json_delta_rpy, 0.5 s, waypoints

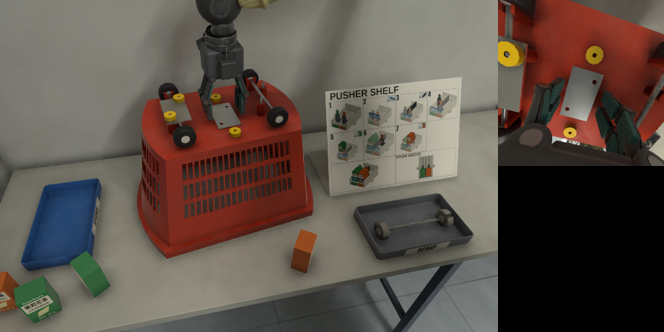R 801 -276 308, 0 0 -100, -65 -76 0, 66. Base. Camera 420 281 746, 36 -64 -68, -87 -50 1

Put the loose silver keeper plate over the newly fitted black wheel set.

{"arm": {"position": {"x": -0.2, "y": 0.2, "z": -10.6}, "rotation": {"roll": -0.1, "pitch": -0.2, "yaw": 0.0}}}
